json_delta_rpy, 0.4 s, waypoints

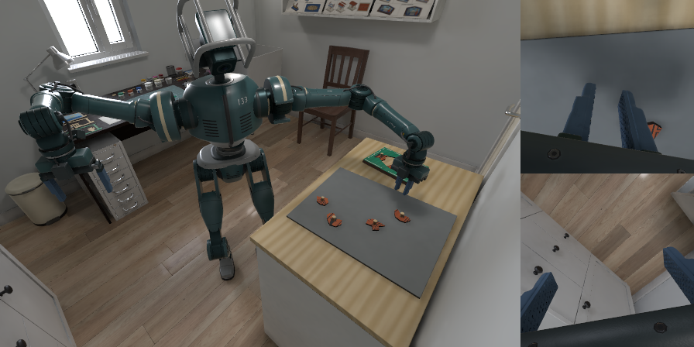R 347 -433 287, 0 0 -100, 0 100 0, 110. L 395 593 63, 1 -1 -100, 96 27 0, 25. Base. Camera 978 -73 732, -77 16 -61, 25 97 -5

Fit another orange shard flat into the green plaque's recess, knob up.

{"right": {"position": {"x": 0.0, "y": 0.0, "z": -0.1}}, "left": {"position": {"x": 73.0, "y": -43.2, "z": -4.7}, "rotation": {"roll": 0.0, "pitch": -0.1, "yaw": -1.3}}, "base": {"forward": 0.1, "left": 0.0, "turn_left": 0.0}}
